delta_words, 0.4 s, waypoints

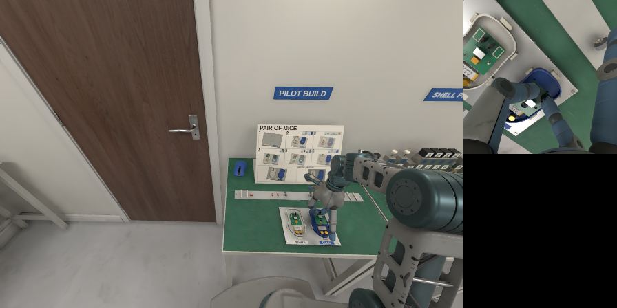R 369 656 409, 0 100 0, 100 0 1, 11, tips 0 -14 157, 114 0 147, 0 16 158, -115 0 146. Base. Camera 708, 0 64 76, 100 0 0

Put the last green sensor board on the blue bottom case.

R down 6 near 1 close 11t500504498i500500499m500494496r500500500 B500500500
